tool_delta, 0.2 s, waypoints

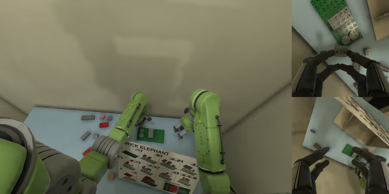R 195 621 242, 0 100 0, -92 0 -40, 60, tips 18 -38 146, 18 37 147, -18 37 147, -18 -38 147. L -44 833 392, -3 100 -3, -66 -5 -75, 25, tips 18 21 146, 18 -20 146, -18 -5 141, -18 5 141. Base. Camera 929, 0 81 58, 100 0 0

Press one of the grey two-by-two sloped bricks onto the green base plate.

R500500500500500500501t500499500i500500500m500500500r500499500 L511497498501501518485t500474488i500537481m500520488r500480488 B500500500
